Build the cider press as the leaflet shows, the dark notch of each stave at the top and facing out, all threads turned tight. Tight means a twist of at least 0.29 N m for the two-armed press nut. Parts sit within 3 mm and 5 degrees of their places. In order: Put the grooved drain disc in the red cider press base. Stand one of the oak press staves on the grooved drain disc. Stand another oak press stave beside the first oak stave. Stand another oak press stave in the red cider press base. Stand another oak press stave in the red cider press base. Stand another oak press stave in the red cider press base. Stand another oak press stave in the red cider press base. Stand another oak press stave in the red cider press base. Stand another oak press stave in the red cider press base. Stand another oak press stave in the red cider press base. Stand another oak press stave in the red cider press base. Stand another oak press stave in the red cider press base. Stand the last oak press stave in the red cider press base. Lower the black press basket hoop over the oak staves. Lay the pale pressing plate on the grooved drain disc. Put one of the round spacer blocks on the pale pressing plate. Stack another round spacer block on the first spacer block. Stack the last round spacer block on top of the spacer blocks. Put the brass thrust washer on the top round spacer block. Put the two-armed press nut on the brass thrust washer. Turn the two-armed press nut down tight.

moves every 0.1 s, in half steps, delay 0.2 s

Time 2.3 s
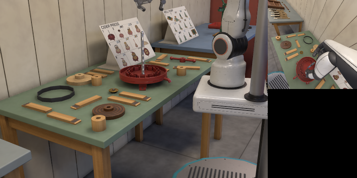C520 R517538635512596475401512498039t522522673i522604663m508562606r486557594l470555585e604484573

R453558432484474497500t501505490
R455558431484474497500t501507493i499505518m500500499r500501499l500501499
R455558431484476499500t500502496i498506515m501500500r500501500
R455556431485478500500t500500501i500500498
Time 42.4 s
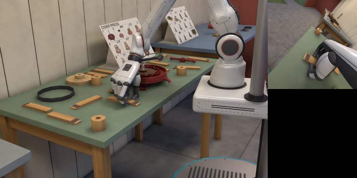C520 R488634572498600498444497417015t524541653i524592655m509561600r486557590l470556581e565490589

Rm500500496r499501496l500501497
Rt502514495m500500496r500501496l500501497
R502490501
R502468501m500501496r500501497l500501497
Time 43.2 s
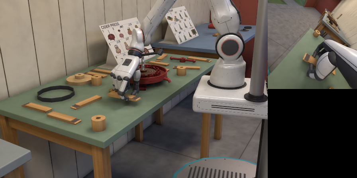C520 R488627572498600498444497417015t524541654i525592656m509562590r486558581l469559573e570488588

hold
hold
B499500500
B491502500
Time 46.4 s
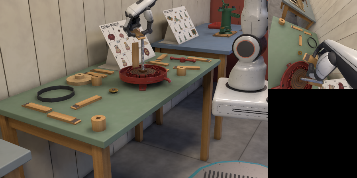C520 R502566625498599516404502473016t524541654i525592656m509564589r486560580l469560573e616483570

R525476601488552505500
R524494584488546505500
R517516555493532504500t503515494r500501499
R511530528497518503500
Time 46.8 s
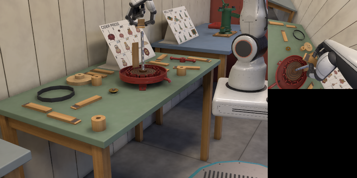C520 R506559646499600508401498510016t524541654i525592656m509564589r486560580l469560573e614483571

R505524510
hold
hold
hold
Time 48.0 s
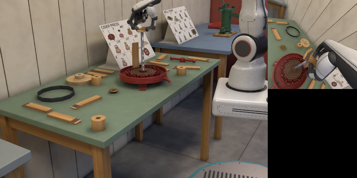C520 R507567652498600506402496522016t526540654i525592655m509564589r486561579l469560572e612483573

Rt500508498
Rt500507498i501493498
Rt500505499i500495499
R502504501t500504499i500496499
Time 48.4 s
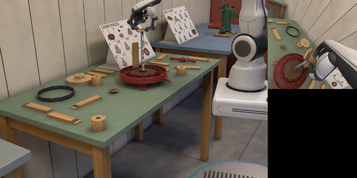C520 R507567652497600506402496522017t525540654i524592656m509564589r486561579l469560572e612483574

R502504501t500503499i500497499
R502506501i500497499r500501500
R502508501t500502500m500499501r500500501l501499501
R502510501i500498499m500499502r500500502
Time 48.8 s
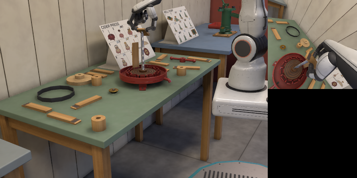C520 R508567652498600506402496522017t525540654i524593656m509564589r486561579l469560572e612483574

R501512502m500499503r500499503l501499502
R501516502m500499503l501499502
R502520501m500499503r500499502l501499502
R502520499500500500500i500498500r500499502l501499502
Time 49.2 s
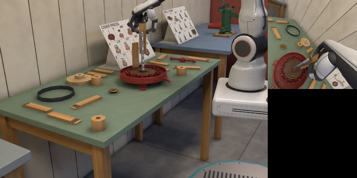C520 R508570653498600506402497522017t525539655i524593656m509563592r486560582l469559574e612484574

R502518499m500500502
R502514501t500502499m500500502r500500502
R500508500l500500501
hold
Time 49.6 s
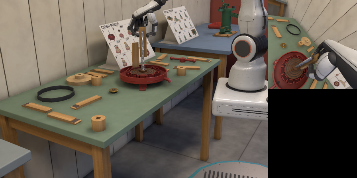C520 R508575652498600505402497522017t525539655i524593657m509562595r486559584l470557576e611484575

hold
hold
R505502518496500501500t501504499i501496498
R510508536491498504500t501506498i501494497m500501497r499501498l501501498
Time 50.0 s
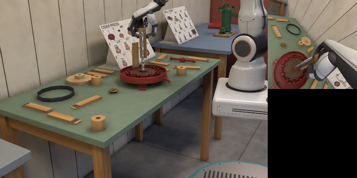C520 R508576653498600505402497522017t525539654i524593657m509562596r486559585l469557577e611484576

R513516556488498505500m500500496r499501496l501501497
R513518564488496505500t500506498i501494498m500500496
R508518565491492504500m500501496r500501496l500501497
R502518559494488500500
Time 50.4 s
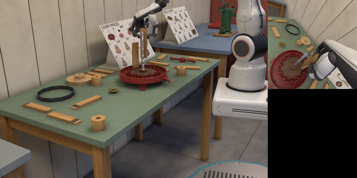C520 R509578661495600499402496520016t525540654i524592656m509563593r486560583l469558575e607484581

R495522546494484500500
R492528533491484502500
R493532517489488501500
R495532503489492501500
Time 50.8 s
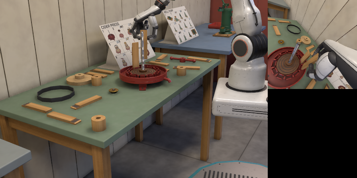C520 R509583672495600492401496510017t525540654i524592656m509564589r486561580l469559573e600489595

R498530493491498502500
R500526492
R502514492498500501500
hold
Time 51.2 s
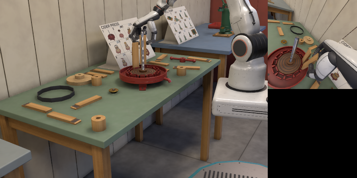C520 R508589673495599485400496506017t525540654i524592656m509564589r486561580l469559573e595493604

R502498499
hold
hold
R500498500501502498500
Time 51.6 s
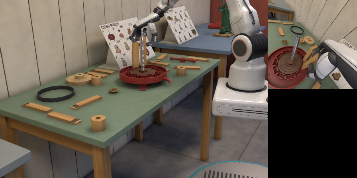C520 R508591672494599484400495506017t525540654i524592656m509564589r486561580l469559573e595493604

R500500500503502497500
R501504498
R501508498
R501508498
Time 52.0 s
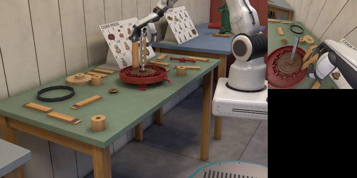C520 R508591672496599485400497506017t525540654i524592656m509564589r486561580l469559573e595493604

R501508496502500501500
R501508496
R501506496504500501500
R501504496
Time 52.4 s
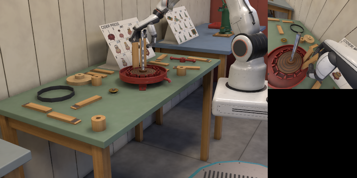C520 R508594672496599486400497506017t525540654i524592656m509564589r486561580l469559573e595493604

hold
hold
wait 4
R501496496
hold
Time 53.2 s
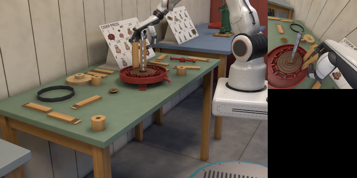C520 R508595672495599487400496506017t525540654i524592656m509564589r486561580l469559573e595493603

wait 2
R502500501t500503499i501497499
R502502501t501500500i500499500
R502502499t500499500i500501500
R501502498t500498500i500502500
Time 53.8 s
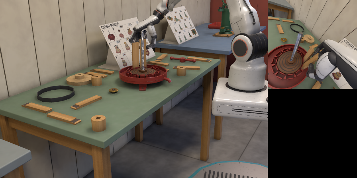C520 R508595672495599487400496506017t525540654i525592656m509564589r486561580l469559573e595493603

R502502501t499498500i499503500
R501500502t499497501i499503500
Rt499494500i499506500m500499506r500499502l501498503
Rt499495500m500499508r500497509l501497505
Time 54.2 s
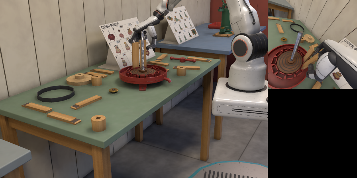C520 R508595672495599487400496506020t525538654i524595656m509564589r486561580l469559573e595493604

Rm500499508r500499507l501497508
Rm500500508r500499504l500499505
Rm500499507r500500503
Rm500499506l500500502
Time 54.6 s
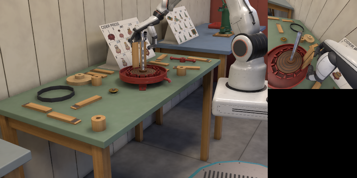C520 R508595672495599487400496506028t524532655i523600656m509563597r486558587l469556578e594493604

Rr500500503l501500502
Rm500500502r500500503l501500502
Rr500500503l501500503
R502498501
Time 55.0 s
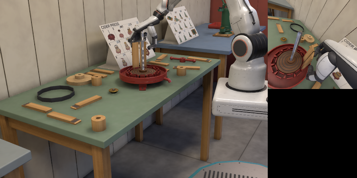C520 R508595672495599487400496506028t523532655i523601656m509562604r486558590l469556581e594493604

R502496507r500499502
R502494515
R501488519
R503482520
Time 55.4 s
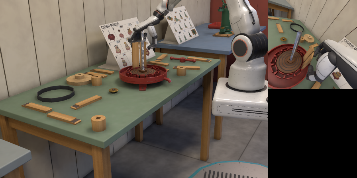C520 R508595673495599487400496506028t523532655i523601656m509562605r486558593l470556584e594493604

R503472520501500498500
R501462517
R498450514
R492442506500496500500
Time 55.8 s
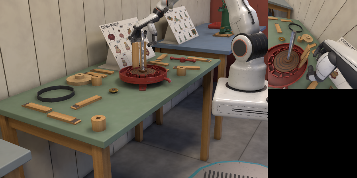C520 R508593677496599487400496506028t523532655i523601656m509562605r486557594l470556584e594494606

R473448480500490500500
R451464453499482498500
R434482427499476496500
R428498412497474495500
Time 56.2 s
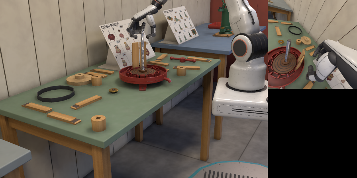C520 R506581678496599487400497503028t523532655i523601656m509562605r486557594l470556584e594494606

R428508404497474495500
R430512405497476497500
R433520401496476499500
R438522405496478499500
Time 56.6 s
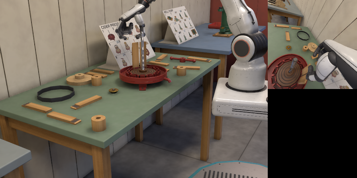C520 R491579661503599486401501484028t523532655i523601656m509562605r486557594l470556584e586496604

R439526401496478499500
R442526400496480499500
R447528397496480499500
R450530398496482501500
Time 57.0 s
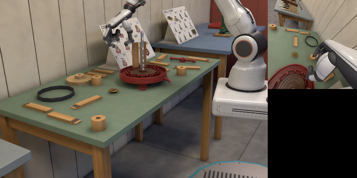C520 R476584640509598485406503467028t523532655i523601656m509562605r486557594l470556584e578499602

R451532396496482501500
R452530399498482501500
R453528395498482501500
R455528395499482504500
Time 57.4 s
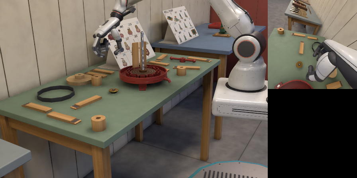C520 R464591618513598484412504453028t523532655i523601656m509562605r486557594l470556584e569502597

R455530395501482504500
R456530394500482506500
R458532394500484506500
R459532397500484506500
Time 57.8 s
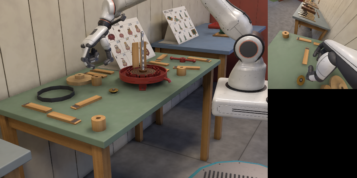C520 R455597598514598486418504443028t523532655i523601656m509562605r486557594l470556584e560507592

R460532395502484509500
R460532395501484511500
R462534395501484511500
R463536398503484511500
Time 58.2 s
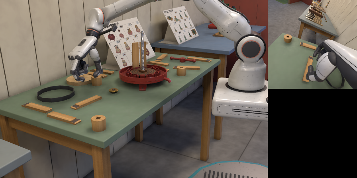C520 R444606573513599489428502431028t523532655i523601656m509562605r486557594l470556584e552512584

R464540396504484514500
R465542398504486516500
R468548408504486516500
R474552424504488514500
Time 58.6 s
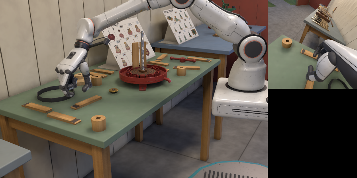C520 R435614550508599494437500422028t523532655i523601656m509562605r486557594l470556584e545520575

R485552450501492511500
R493542479500498508500
R499524498
hold
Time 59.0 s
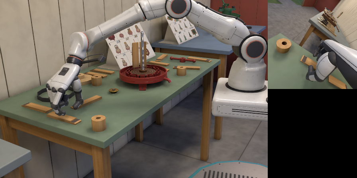C520 R429624534502600498444499417028t523532655i523601656m509562605r486557594l470556584e539528567

hold
hold
hold
R501496504
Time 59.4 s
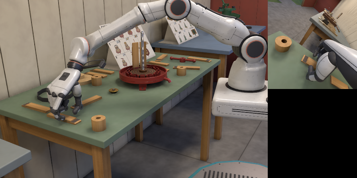C520 R428629532499600498445497417028t523532655i523601656m509562605r486557594l470556584e539528567

hold
hold
hold
R504504501
R506512502
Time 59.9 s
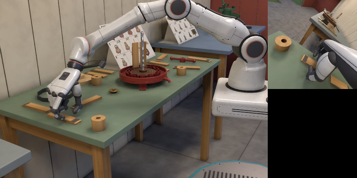C520 R428629533499600497444497417028t523532655i523601656m509562605r486557594l470556584e539528567

R506518502
R503516503
R501512502
R502508501
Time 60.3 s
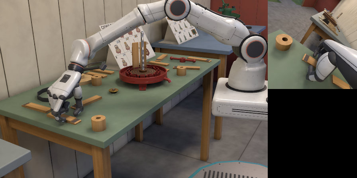C520 R428632533499600497444497417028t523532655i523601656m509562605r486557594l470556584e539529567

R502506501
R502506501
R502506501500498500500t500501500
hold
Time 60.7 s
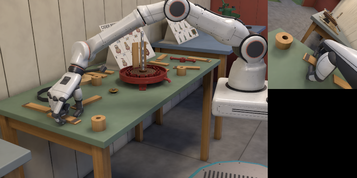C520 R428633533499600497444497417028t523532654i523600656m509562605r486557594l470556584e538530567

Rt501508501i501495501
R504504501t501513501i501489501
Rt501513501i501489501
Rt500509500i501488500
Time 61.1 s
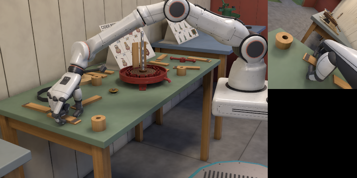C520 R428633533499600497445497417023t524535654i524598656m509562605r486557594l470556584e538531567

Rt500498498i501498498m500500499
Rt500504496i501492495m500500496r500501496l500500497
Rt501511494i502487493m500499495r500500496l501500496
Rt501513496i502487495m500500495r500500496
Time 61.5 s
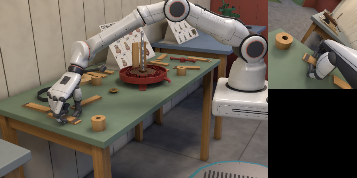C520 R428633533499600497445497416016t524540655i524593657m509562605r486557593l470556584e538530567

R504500501t502515496i503486495m500500495r500500496l501501496
Rm500500495r500500496
Rm500500496r500501496l501501497
Rm500500496r500501496l500501497
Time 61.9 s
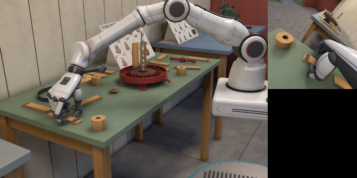C520 R428634533499600497445497416015t524540654i525592655m509562598r486557588l470557579e538530567

Rm500500496r499501496l500501497
R503490503
R506472508500502500500i501485494m500501496r499501497l500501497
R514446525501508496500
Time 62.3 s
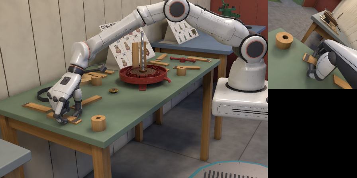C520 R428634533499600498445497416015t524541654i526592656m509562593r486558583l470558575e538530567

R526424547501516490500
R536418569502524486500m500502499r500502498l500501499
R544420584504528485500
R551426590506530485500
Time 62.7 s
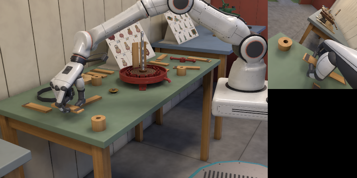C520 R432622540503600498438500421015t524540654i524592656m509563590r486559581l469559573e542523569

R551432590506530485500
R552434592508530486500
R556434595508532488500
R558436596509532490500
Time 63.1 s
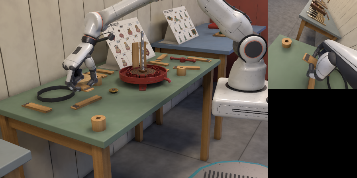C520 R443607559512599499422509438016t524540654i524592656m509564589r486560579l469560572e554509574

R556438593509532490500
R558438594510534493500
R560438596512536495500
R560440594511534497500
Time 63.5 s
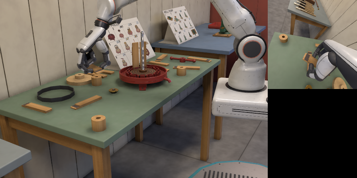C520 R456594579518598500410517460016t524540654i524592656m509564589r486560579l469560572e567498578

R562440595511534499500
R562440595513536499500
R563442593512536501500
R563444591513536504500
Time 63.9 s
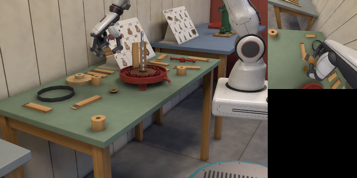C520 R467583597519598501403518483016t524540654i524592656m509564589r486560579l469560572e583490579

R568442595513536506500
R569444593513538506500
R571450591512540508500
R573454592512542510500
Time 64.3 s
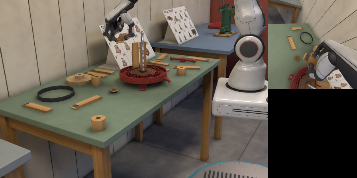C520 R483570619514599504402514515016t524540654i524592656m509564589r486560579l469560572e598485577

R579458596509546513500
R578470589507546512500
R576484584502546513500
R560502565501538511500
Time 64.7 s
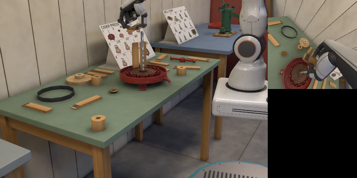C520 R499561639507600506412503547016t524540654i524592656m509564589r486560579l469560572e612483572

R540522541503526505500
R520524518504512501500
R507514506
hold
